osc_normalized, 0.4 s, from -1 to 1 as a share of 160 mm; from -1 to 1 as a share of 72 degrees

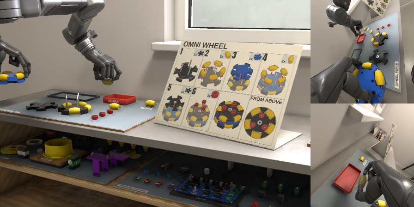R 609 -121 95, 17 -1 -99, 10 -99 3, 19, tips 17 24 107, 17 70 108, 6 45 63, -10 44 56, -22 42 50. L 433 199 126, 0 0 -100, -65 76 0, 87, tips 16 4 124, 24 -98 125, 6 -98 125, -10 -43 56, -22 -42 51. Base. Camera -662 -1024 361, 86 47 -22, 48 -88 -1

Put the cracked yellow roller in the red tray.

[0.251, -0.080, -0.108, 0.002, 0.003, 0.155, 0.93, 0.000, 0.000, 0.000, 0.000, 0.000, 0.000, 0.000, 0.000, 0.000, 0.000, 0.000, 0.000, 0.000, 0.000, 0.000, 0.000, 0.000, 0.000, 0.000, 0.000, 0.000, -0.50, 0.000, 0.000, 0.000, 0.000, 0.000, 0.000, 0.000, 0.000, 0.000, 0.000, 0.000, 0.000, 0.000, 0.000, 0.000, 0.000, 0.000, 0.000]
